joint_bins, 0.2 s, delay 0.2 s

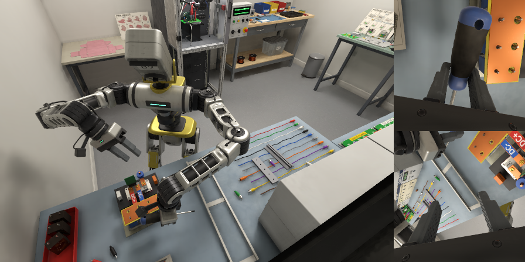R joints 98 31 -67 97 -67 80 -108, 420 -1 297, 0 61 -79, -1 -79 -61, 55. L joints 96 31 -96 75 -75 80 -23, 533 122 107, -1 -22 -97, -91 -39 10, 27. Torso joints 387. Base. Camera 795 281 807, -72 -10 -69, -15 99 0

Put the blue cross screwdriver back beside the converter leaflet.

144 108 114 111 124 156 138 128 118 114 121 106 120 123 130 40 128 128 128 128
